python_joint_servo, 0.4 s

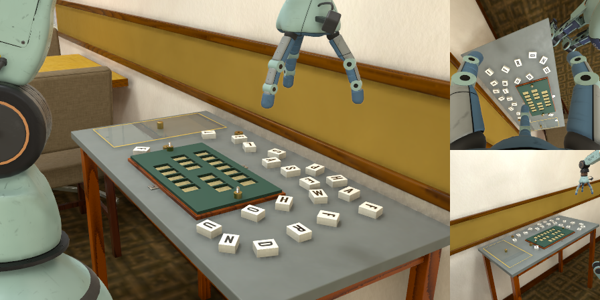R joints 57 5 102 9 68 -150, 240 -347 315, 0 0 -100, 0 100 0, 142, tips 0 -82 147, 71 41 147, -71 41 147. Torso joints 240. Base. Camera -540 -481 498, 89 30 -34, 32 -95 0
arm.servo_j([0.992, 0.095, 1.772, 0.150, 1.188, -2.613])
arm.gripper.move(0.142)
arm.move_thumb(0.000, -0.082, 0.147)
arm.move_index(0.071, 0.041, 0.147)
arm.move_middle(-0.071, 0.041, 0.147)
torso.move(0.240)
base.move(0.000, 0.000, 0.000)

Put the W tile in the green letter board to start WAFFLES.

arm.servo_j([0.993, 0.097, 1.770, 0.149, 1.188, -2.614])
base.move(0.068, 0.061, -0.132)
